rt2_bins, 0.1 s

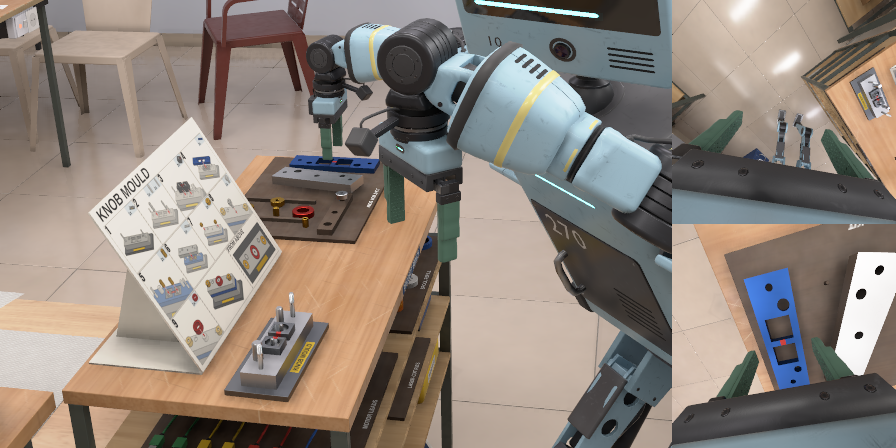R 145 -847 54, 1 0 -100, 65 76 1, 74. L 508 200 365, 0 0 -100, 0 -100 0, 110. Base. Camera 1074 1230 920, -37 -83 -42, -90 43 -5

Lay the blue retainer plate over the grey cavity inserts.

0 127 128 123 128 128 128 83 128 128 128 128 128 128 0 128 128 128
